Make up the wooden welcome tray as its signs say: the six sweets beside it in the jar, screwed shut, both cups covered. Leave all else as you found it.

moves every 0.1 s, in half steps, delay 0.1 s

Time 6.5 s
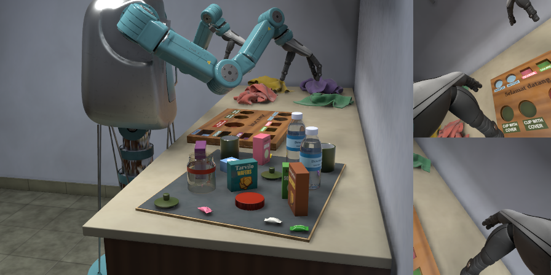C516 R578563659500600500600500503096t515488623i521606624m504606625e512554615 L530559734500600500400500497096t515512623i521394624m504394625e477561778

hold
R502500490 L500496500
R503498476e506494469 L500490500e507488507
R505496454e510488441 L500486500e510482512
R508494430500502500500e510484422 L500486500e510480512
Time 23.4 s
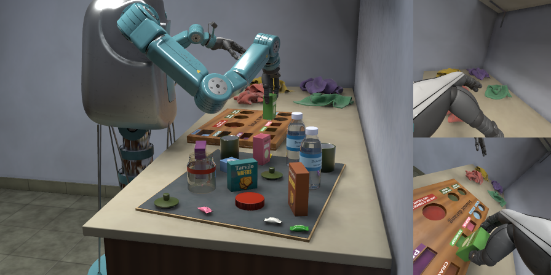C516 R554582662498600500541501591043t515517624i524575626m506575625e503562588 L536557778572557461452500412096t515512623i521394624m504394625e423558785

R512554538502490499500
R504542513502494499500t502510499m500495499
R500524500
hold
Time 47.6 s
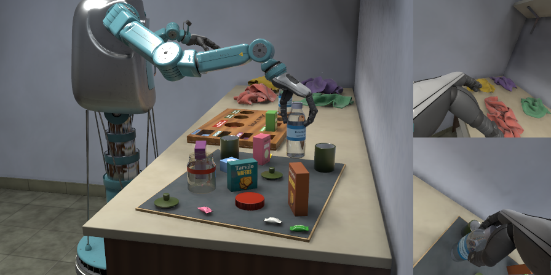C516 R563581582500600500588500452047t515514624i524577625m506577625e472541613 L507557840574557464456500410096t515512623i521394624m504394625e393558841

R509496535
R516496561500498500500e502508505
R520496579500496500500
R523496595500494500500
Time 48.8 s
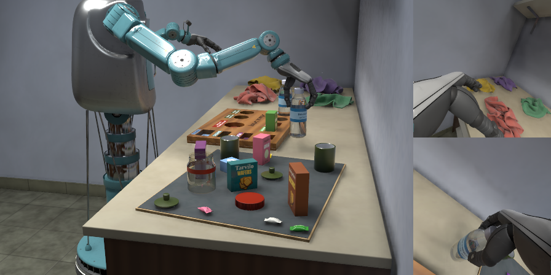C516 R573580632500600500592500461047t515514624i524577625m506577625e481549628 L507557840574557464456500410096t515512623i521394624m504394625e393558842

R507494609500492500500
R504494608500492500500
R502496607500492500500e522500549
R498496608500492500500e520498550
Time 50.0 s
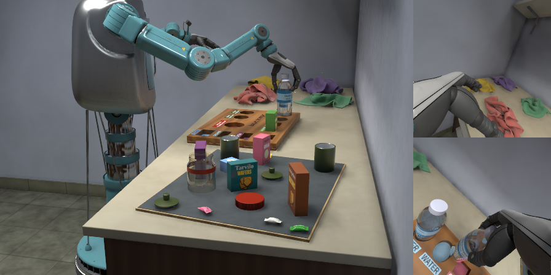C516 R572578700499600499597501475047t515514624i524577625m506577625e492550663 L507557840574557464456500410096t515512623i521394624m504394625e393558841

R496522526
R499516507
hold
hold
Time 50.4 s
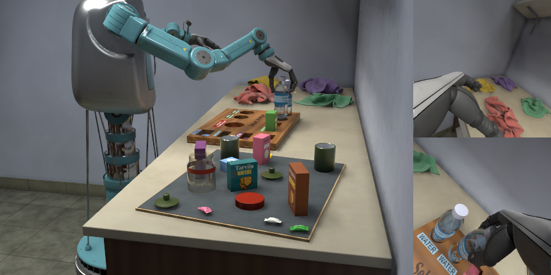C516 R571582707499600499597501476047t515514624i524577625m506577625e492550668 L507557840574557464456500410096t515512623i521394624m504394625e393558841

hold
hold
R499508498
R498516496502500499500
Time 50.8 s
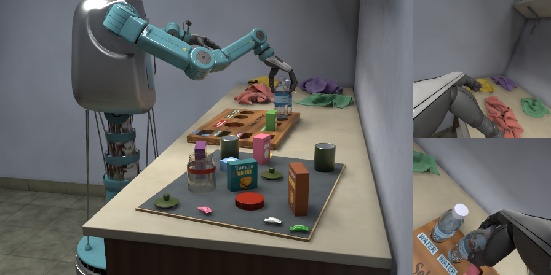C516 R571582707499600499597501476047t515514624i524577625m506577625e492551668 L507557840574557464456500410096t515512623i521394624m504394625e393558841

R498520496
R499520498
R500518500
R501514502
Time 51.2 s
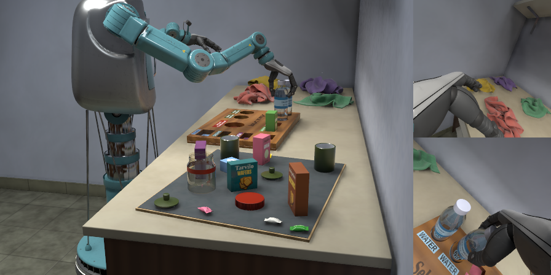C516 R571587706499600500597501476047t515514624i524577625m506577625e491553667 L507557840574557464456500410096t515512623i521394624m504394625e393558841

R500506500
R498502501
hold
hold
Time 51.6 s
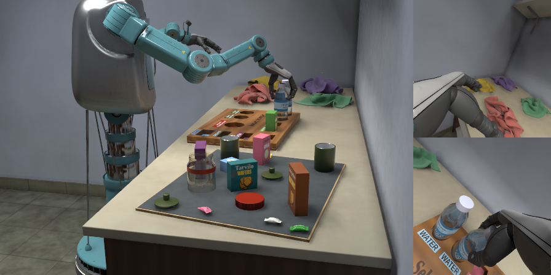C516 R571589707499600500597501476047t515514624i524577625m506577625e490553667 L507557840574557464456500410096t515512623i521394624m504394625e393558841

R500500500t500508499i500496500m500496499
Rt501500500i500500501m500499500
Rt500499500i500501500m500501500
Rt500499500i500502500m500502500
Rt500499500i500502499m500503500
Rt500498500i500503500m500503500
Rt500493500i500507500m500508500
Rt500495500
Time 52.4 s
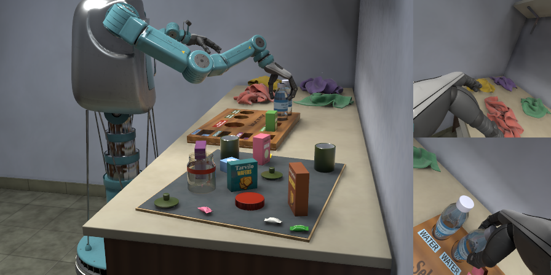C516 R571589707499600500597501476054t515511624i524580625m506580625e490553668 L507557840574557464456500410096t515512623i521394624m504394625e393558841

hold
Ri500502500
R500492500
R500476500
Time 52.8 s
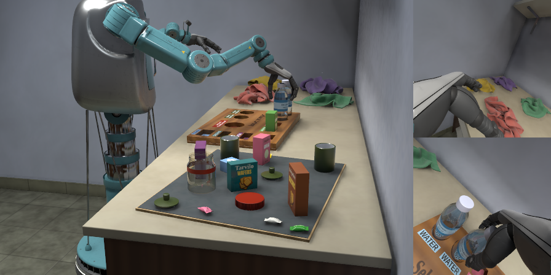C516 R571589707499600500597501476065t515506624i524586625m506587625e490553668 L507557840574557464456500410096t515512623i521394624m504394625e393558841

R500450500t500501500
R500428500
R498424496
R498434490
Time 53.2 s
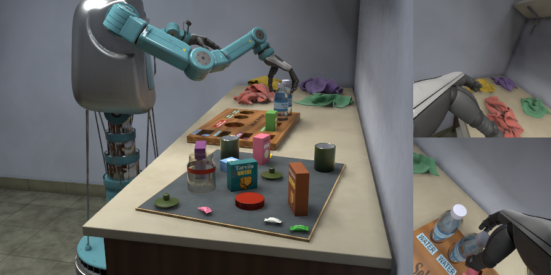C516 R571579707499600500597501476065t515507624i524587625m506587625e492550667 L507557840574557464456500410096t515512623i521394624m504394625e393558841

R491456471500502500500t500505500i500495500m500495500e507486473
R484480444500504500500
R478498416500506500500t500505500i500495500m500495500
R473510400501508502500t500504500i500496500m500496500
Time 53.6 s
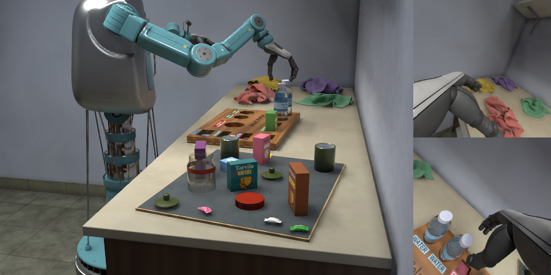C516 R569569700500600500597500475058t515510624i524583625m506583625e493548662 L507557840574557464456500410096t515512623i521394624m504394625e393558841

R471516395500510500500t500502500i500499500m500499500
R470520393498510501500t500507500i499496500m500496500
R472520392498510501500t499500500i500499500m500499500
R472520392500510500500t500506499i500496499m500496499
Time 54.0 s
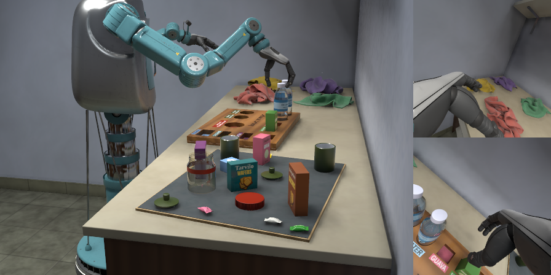C516 R563572679500600500595500469050t516514624i524580625m506580625e486554646 L507557840574557464456500410096t515512623i521394624m504394625e393558841

R471520395500510500500t500499500i500501500m500501500
R471520395500512500500i500501500m500501500e453504429
R470520393501512502500
R472518392500512500500
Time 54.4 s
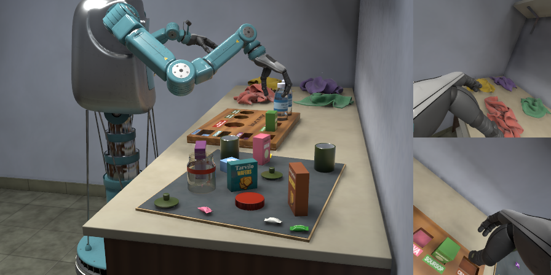C516 R556576656500600500592500462047t515516624i524578625m506579625e476557630 L507557840574557464456500410096t515512623i521394624m504394625e393558841

R472518392500512500500
R471518395500512500500
R471520395498512501500
R470520393498510501500
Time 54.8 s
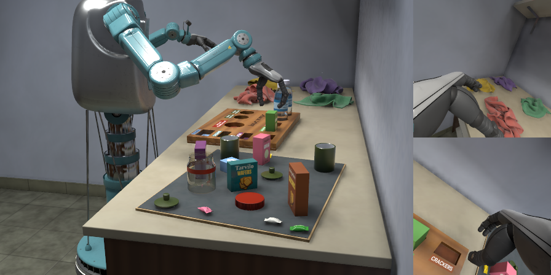C516 R550580633500600501589500454048t515515624i524579625m506579625e465556618 L507557840574557464456500410096t515512623i521394624m504394625e393558841

R470520393500510500500
R470520393500510500500
R471518397500508500500
R474516402500508500500
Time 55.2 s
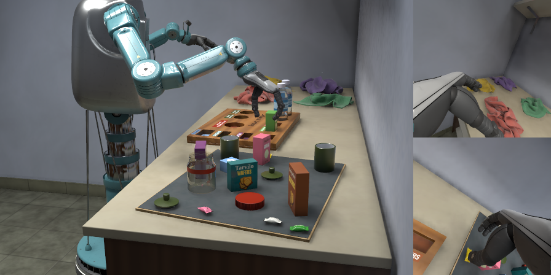C516 R544585611500600500585500447048t515515624i524579625m506579625e453553608 L507556840574557464456500410096t515512623i521394624m504394625e393558841

R479514418
R484512439497504499500e477482482
R489508466
R496502486
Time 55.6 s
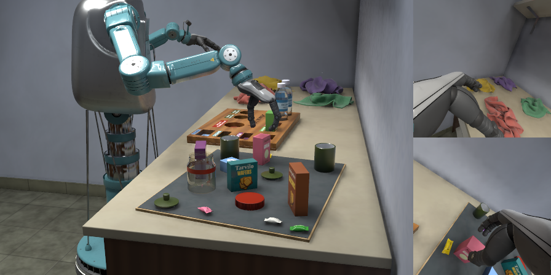C516 R539588593500600500583500444048t515515624i524579625m506579625e446549603 L507556840574557464456500410096t515512623i521394624m504394625e393558841

hold
R500500500
hold
hold
R500514500500502500500
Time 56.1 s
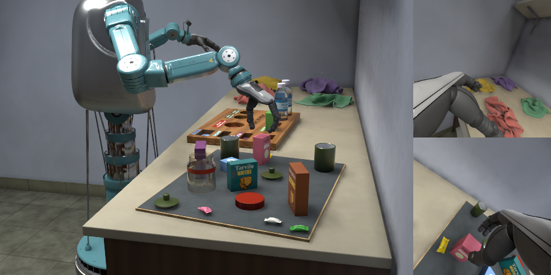C516 R539588591500600499583499444048t515515624i524579625m506579625e445549602 L507557840574557464456500410096t515512623i521394624m504394625e393558841

R500528500
R500542500501502502500
R500544500
R500536500
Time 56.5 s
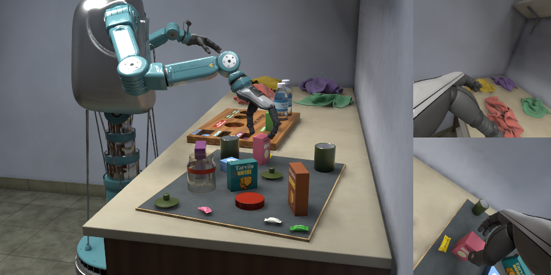C516 R539593591500600500582500443048t515515624i524579625m506579625e445551604 L507557840574557464456500410096t515512623i521394624m504394625e393558841

R500524500
R500512500
hold
hold
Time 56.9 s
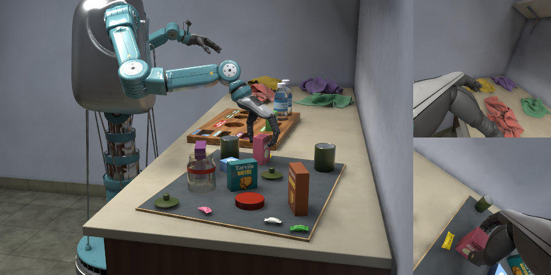C516 R539599591500600500582500442048t515515624i524579625m506579625e445553605 L507557840574557464456500410096t515512623i521394624m504394625e393558841

Rt500503500i500497500m500498500
Rt500505500i500495500m500495500
Rt500505500i500495500
Rt500505500i500495500m500495500
Rt500504500i500495500m500496500
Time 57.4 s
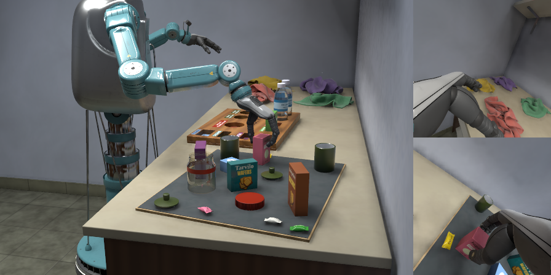C516 R539599591500600500582500442040t515519625i524574625m506575625e445553605 L507557840574557464456500410096t515512623i521394624m504394625e393558841

Rt500504500i500495500m500496500
Rt500504500i500495500m500496500
Rt500505500i500501500m500496500
Rt500501500i500499500m500500501
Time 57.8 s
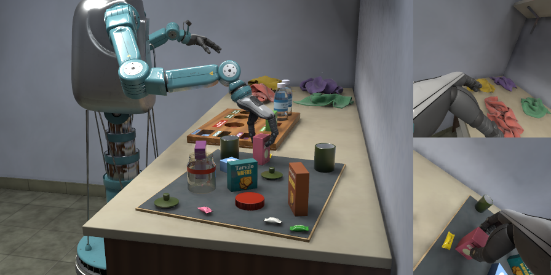C516 R539599591500600500582500442032t515523625i524569626m506570625e445553605 L507557840574557464456500410096t515512623i521394624m504394625e393558841

Rt500505498i500497499m500499499
Rt500509498i499494499m500497499
Rt500511498i499494499m500495498
R500498500
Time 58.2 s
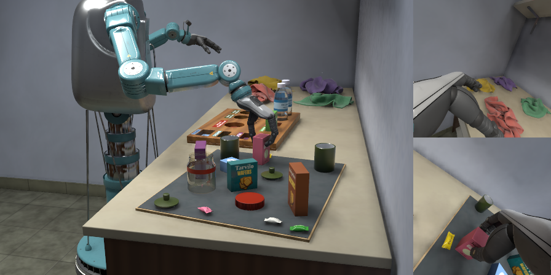C516 R539599591500600500582500442030t515524624i524569625m506570625e445553605 L507557840574557464456500410096t515512623i521394624m504394625e393558841

R500488500t501510498i499494499
R500474500
R500464500
R500462500
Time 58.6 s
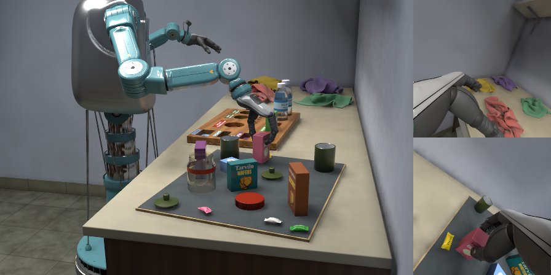C516 R538596591500600500582500442029t515525624i524569626m507569625e445552604 L507557840574557464456500410096t515512623i521394624m504394625e393558841

R500474500
hold
hold
hold
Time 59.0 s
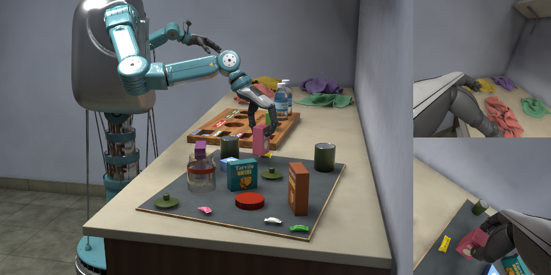C516 R539591591500600500582500442029t515525624i523569626m507569625e446550603 L507557840574557464456500410096t515512623i521394624m504394625e393558841

R507488510
R513478525
R527472549500498500500
R538472571500496500500
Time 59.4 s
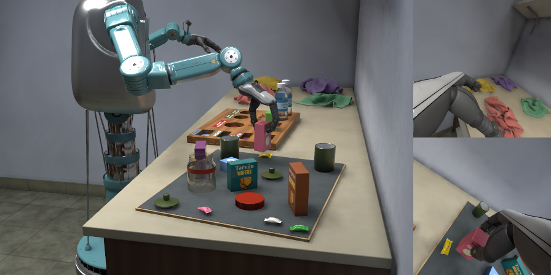C516 R540588595500600500582500442029t515525624i523569626m507569625e447550604 L507557840574557464456500410096t515512623i521394624m504394625e393558841

R545472587500494500500
R550474596502494499500
R547474600502494499500
R543474601500492500500
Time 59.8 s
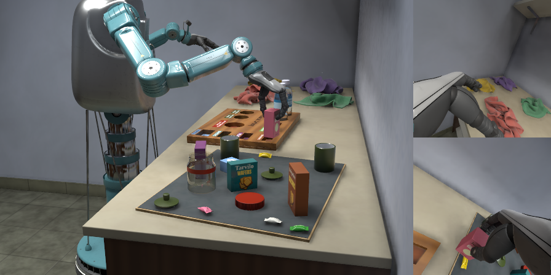C516 R550583614500600500584500446029t515525624i523569626m507569625e458553611 L507557840574557464456500410096t515512623i521394624m504394625e393558841

R539476601499492498500
R535476603502492499500
R529476605502492499500
R526476607502492499500
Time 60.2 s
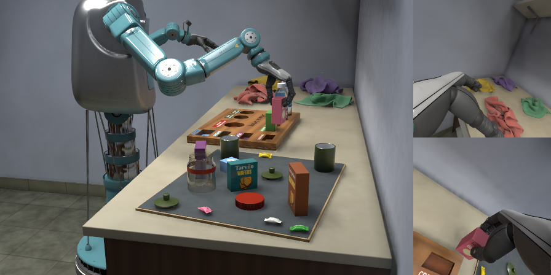C516 R558578635500600501587500451029t515525624i523569626m507569625e471555621 L507557840574557464456500410096t515512623i521394624m504394625e393558841

R521476607502492499500
R517474606500492500500
R511474609500492500500e541490556
R507476609502494499500e537490558
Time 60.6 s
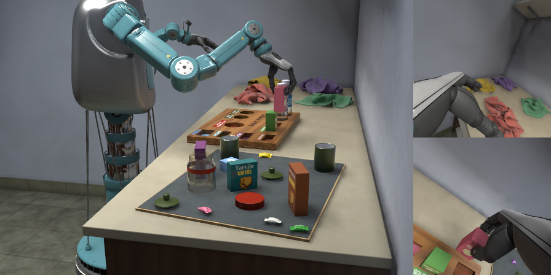C516 R562572658500600501590500456029t515525624i523569626m507569625e480554634 L507557840574557464456500410096t515512623i521394624m504394625e393558841

R502486608502494499500e532494562
R501500605500494500500e526498563
R502530587500494500500
R501558565502494499500
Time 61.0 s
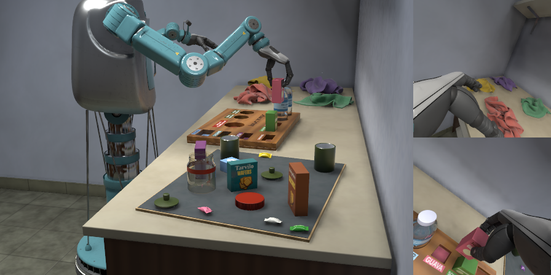C516 R563571680501600501591500460029t515525624i523569626m507569625e487553647 L507557840574557464456500410096t515512623i521394624m504394625e393558841

R499582538503494501500
R500588515502496499500
R500574504500496500500
R500550500
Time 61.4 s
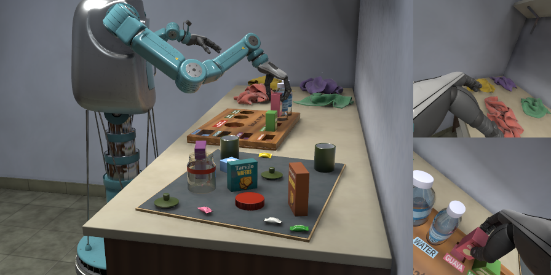C516 R563588687500600502593500463029t515525624i523569626m507569625e485559652 L507557840574557464456500410096t515512623i521394624m504394625e393558841

R500524500
hold
hold
hold
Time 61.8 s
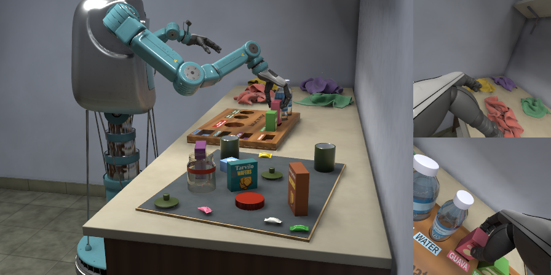C516 R563593687500600502593500464029t515525624i523569626m507569625e483561652 L507557840574557464456500410096t515512623i521394624m504394625e393558841

hold
hold
R501498497
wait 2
Rt502510498m499495499
hold
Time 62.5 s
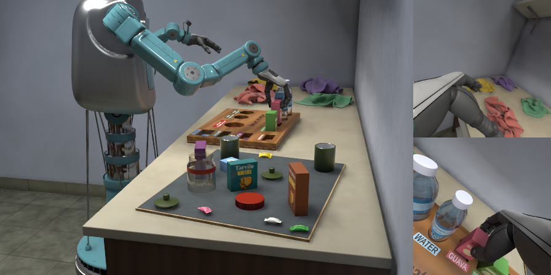C516 R563592687500600502593500464029t515525624i523569626m506569625e483561652 L507557840574557464456500410096t515512623i521394624m504394625e393558841

hold
R498506501
R497516499
R497522499
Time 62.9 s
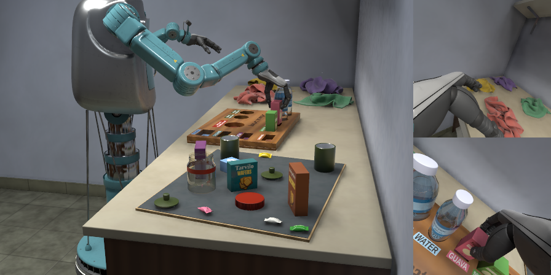C516 R563593687500600502593500464029t516525625i523569626m506569625e483561652 L507557840574557464456500410096t515512623i521394624m504394625e393558841

R499522498
R500520500
R501514502
R500508500
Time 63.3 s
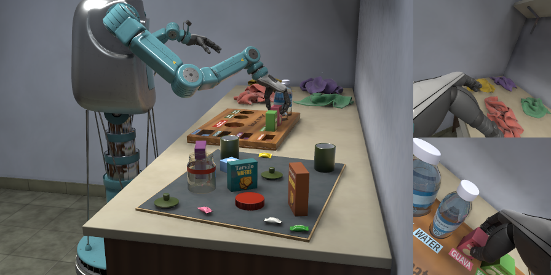C516 R563598687500600502593500464029t516525625i523569626m506569625e481563652 L507557840574557464456500410096t515512623i521394624m504394625e393558841

hold
hold
R500500500
hold
Rt500510498
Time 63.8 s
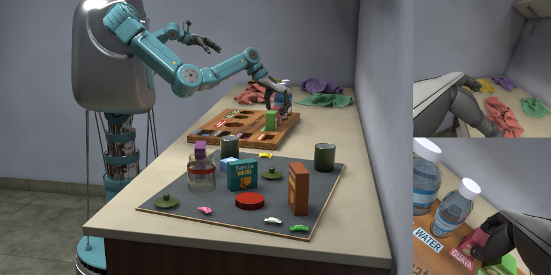C516 R563599687500600502593500464029t516525625i523569626m506569625e481563652 L507557840574557464456500410096t515512623i521394624m504394625e393558841

hold
hold
hold
R501502502t500505499i500497499m500498499
Rt501500500i500500501m500499500
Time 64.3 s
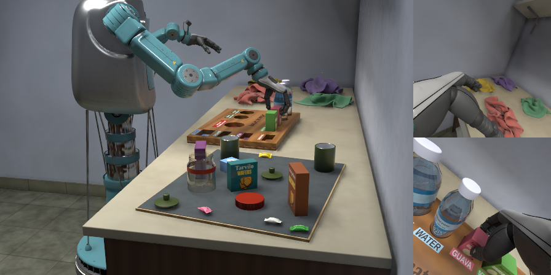C516 R563599687500600502593500464029t516525625i523569626m506569625e481563652 L507557840574557464456500410096t515512623i521394624m504394625e393558841

Rt500499500i500501500m500501500
Rt500499500i500502500m500502500
Rt500499500i500503500m500503500
Rt500498500i500503500m500503500
